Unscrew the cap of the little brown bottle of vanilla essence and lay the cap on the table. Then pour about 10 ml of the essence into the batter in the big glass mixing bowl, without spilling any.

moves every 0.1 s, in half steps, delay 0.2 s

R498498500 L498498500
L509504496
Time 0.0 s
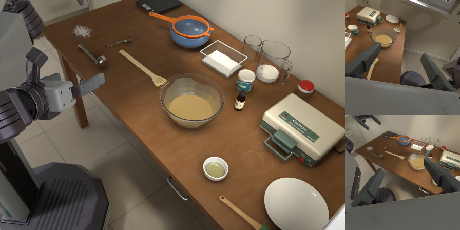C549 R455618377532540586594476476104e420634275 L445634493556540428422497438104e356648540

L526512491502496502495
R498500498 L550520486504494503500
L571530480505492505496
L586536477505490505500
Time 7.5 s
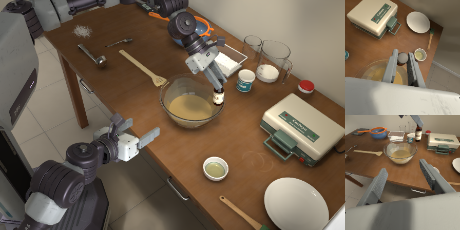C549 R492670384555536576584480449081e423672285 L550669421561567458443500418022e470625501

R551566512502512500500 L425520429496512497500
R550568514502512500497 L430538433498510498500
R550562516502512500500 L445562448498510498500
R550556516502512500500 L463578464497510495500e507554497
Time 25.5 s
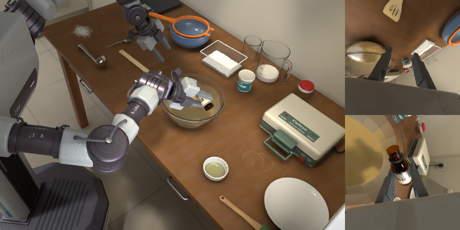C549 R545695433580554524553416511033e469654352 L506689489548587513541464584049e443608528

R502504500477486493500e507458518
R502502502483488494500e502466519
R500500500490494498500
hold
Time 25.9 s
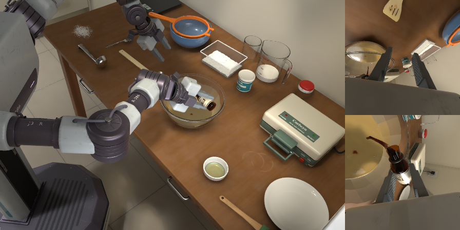C549 R546697434580554524546417533033e470643355 L506689489548587513541464584049e443608528

hold
hold
hold
hold
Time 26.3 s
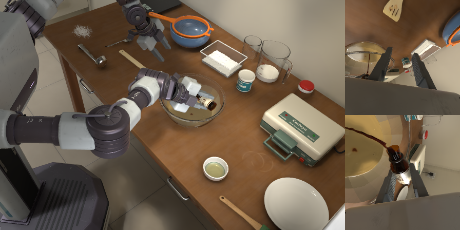C549 R547697434580555524545418536033e470641357 L506689489548587513541464584049e443608528

hold
hold
hold
hold
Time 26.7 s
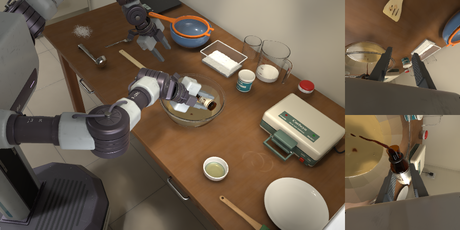C549 R547697434580555524545418536033e470641357 L506689489548587513541464584049e443608528

hold
hold
hold
hold
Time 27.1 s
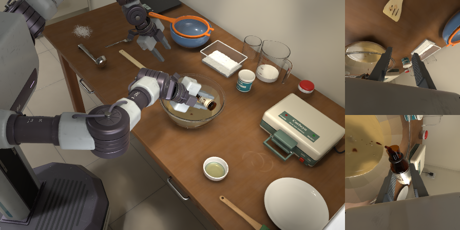C549 R547697434580555524545418536033e470641357 L506689489548587513541464584049e443609528

hold
hold
hold
hold
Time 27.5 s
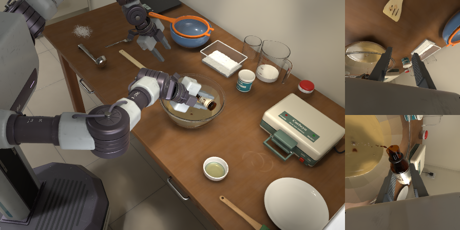C549 R547697434580555524545418536033e470641357 L506689489548587513541464584049e443609528

hold
hold
hold
R496498497502500500500
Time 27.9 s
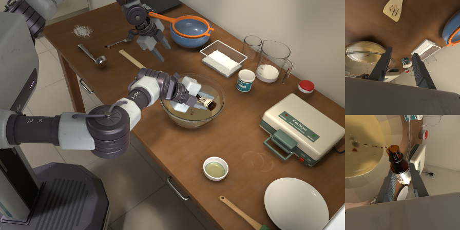C549 R547697434580555524545418536033e470641357 L506689489548587513541464584049e443609528

R495496497510506502500e500496502
R493492494520512504500
R489488496525516507500
R487488495529518510500
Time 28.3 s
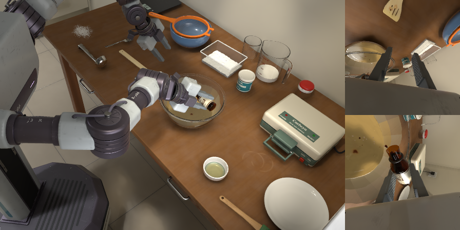C549 R546697433580554524547417531033e470641356 L506689489548587513541464584049e443608528

R489486496531520508500
R489488496531520508500
R490488498529520506500
R490488500532520503500e496534491
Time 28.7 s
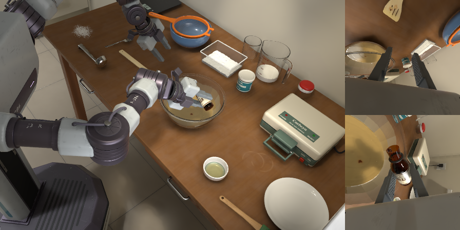C549 R544694433580554525555417505033e470644353 L506689489548587513542464584049e443608528

R491486502533520501500e496536491
R491488502533518499500e493534493
R491486506533518499500
R491488504533518501500
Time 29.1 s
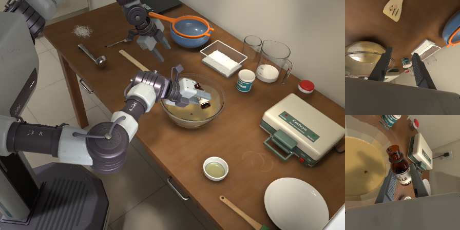C549 R543692433583550525556420477033e469650351 L506689489548587513541464584049e443608528

R493488507535516501500
R493488507535516501500
R492488509535516501500
R492488509533514501500
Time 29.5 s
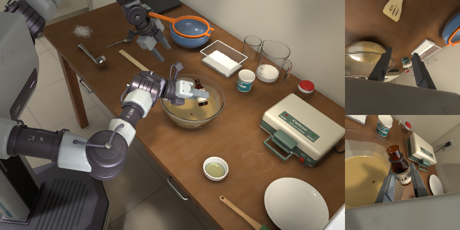C549 R542690435586545526551430451033e468656350 L506689489548587513541464584049e443609528

R495492505520508500500
hold
hold
hold
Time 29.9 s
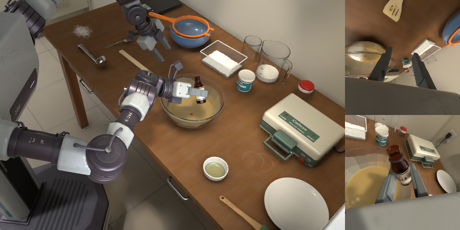C549 R541689436588540526547441434033e467660350 L506689489548587513541464584049e443609528

hold
hold
hold
hold
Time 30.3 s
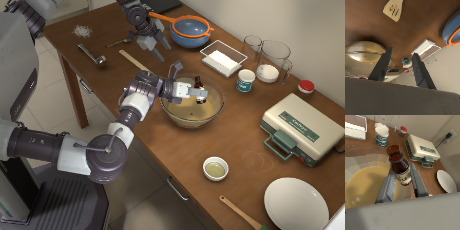C549 R541689436588540526547441434033e467659350 L506689489548587513541464584049e443609528

hold
R487492463512504502500
R478484426524510505500
R475484401529512506500
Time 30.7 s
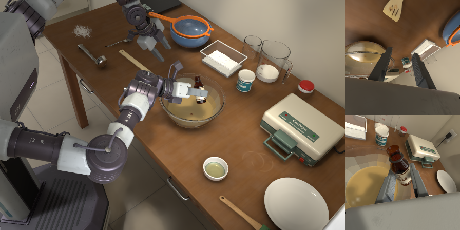C549 R540688436588540527547442434033e467659350 L506689489548587513542464584049e443609528

R475488395533512507500e463536401
R472504396535512507500e453538399
R475522403535514507500
R482554427533514507500
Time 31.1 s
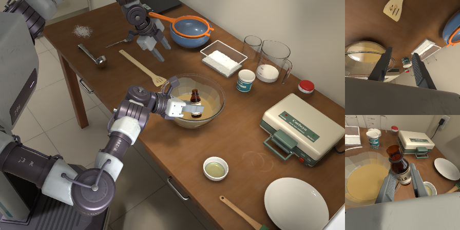C549 R535686415588538528543461419033e462666331 L506689489548587513542464584049e443608528

R487586452533514507500
R493600474534514505500
R499600487532514504500
R499584496522510502500
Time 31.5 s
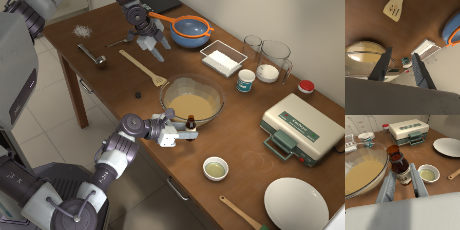C549 R532700401589536528535486407033e452673315 L506689489548587513541464584049e442609528

R498568500512504500500
R496548499506502501500
R496530499
R498512500
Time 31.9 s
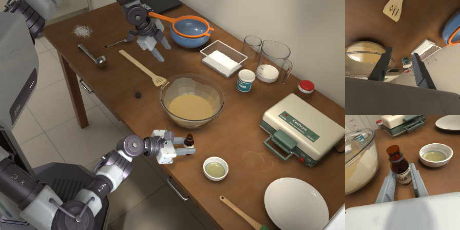C549 R532718401590534528530499405033e447683318 L506689489548587513541464584049e443609528

hold
hold
hold
R496498497500500500525
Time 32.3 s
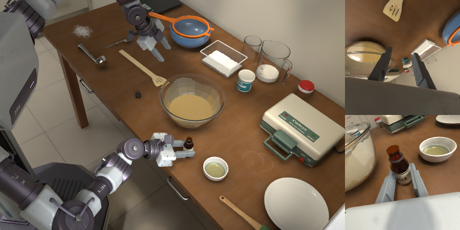C549 R532721401590534528529500404033e446685319 L506689489548587513541464584049e443609528

hold
hold
hold
hold
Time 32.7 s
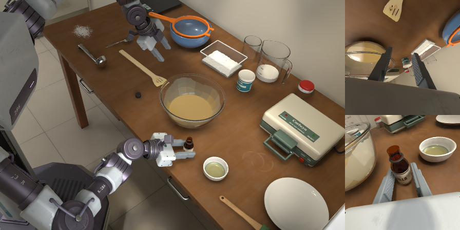C549 R532721401590535528529500404044e446685319 L506689489548587513541464584049e443609528

hold
R487494495
R468488489
R452476484499500504503
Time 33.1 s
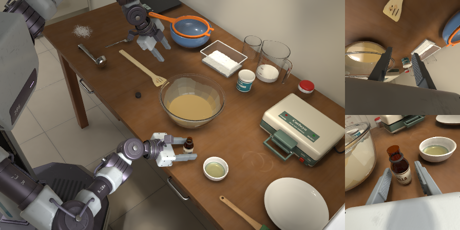C549 R532721401590535528529500404058e446685319 L506689489548587513541464584049e443609528

R446464483497500514500
R454458486494500519507
R473464492494500517500
R486468497495500515500
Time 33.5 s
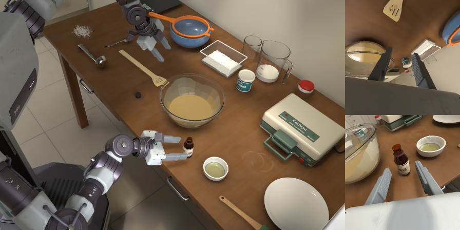C549 R522715398587541527530500404062e444683313 L506689489548587513542464584049e443609528

R491472496495500513500
R489472494495500513500e518500524
R491472494495500513505e531490539
R493468494495500515500e545476550
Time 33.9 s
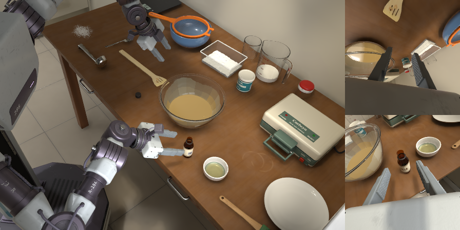C549 R519709397582551526530500405065e445681312 L506689489548587513541464584049e443609528

R495468495494502517500e555458552
R495466497494502517500e561418539
R493464496494502519503e564370517
R489456494491502523500e559338512
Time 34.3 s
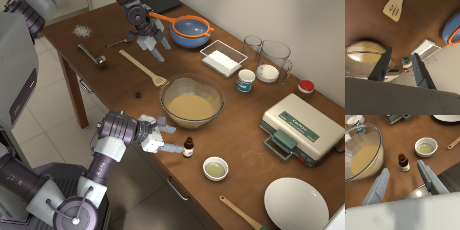C549 R517702397576560524530501405070e453676320 L506689489548587513541464584049e443609528

R487448491490502527500e542338513
R489454492491502523500e521378517
R491468494494502517500e510424512
R494484499498500510500e501462506
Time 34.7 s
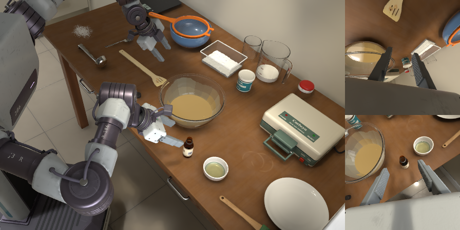C549 R516693396566572520529500404073e464646323 L506689489548587513541464584049e442609528

R496494499
hold
hold
hold
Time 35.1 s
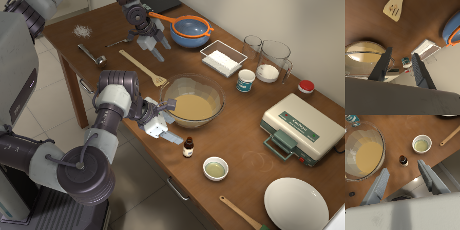C549 R515690395562576519529500404073e465635324 L506689489548587513542464584049e443608528

hold
R498498498
hold
hold
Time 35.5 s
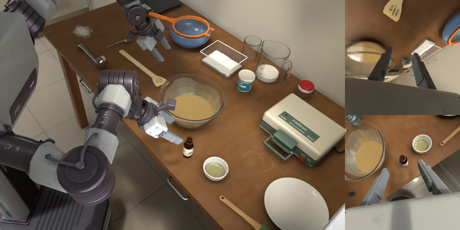C549 R515690396562576519529500404073e465635324 L506689489548587513541464584049e443609528

hold
hold
hold
hold
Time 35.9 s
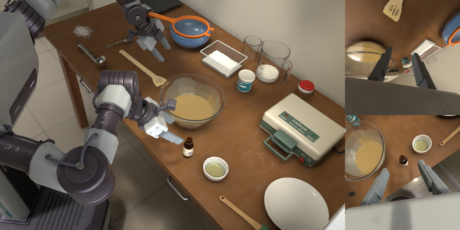C549 R515690395562576519529500404073e465635324 L506689489548587513541464584049e443609528

hold
hold
hold
hold
